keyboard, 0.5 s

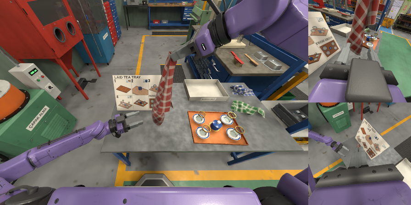R 74 168 353, -64 64 42, 45 -14 88, 2. L -84 495 303, 92 9 39, 39 0 -92, 54. Base. Head 0 50. Camera 1541, 0 77 64, 100 0 0

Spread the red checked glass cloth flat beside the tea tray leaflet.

R> d12 w8 e17 x1 L> d27 f2 s5 q6 x2
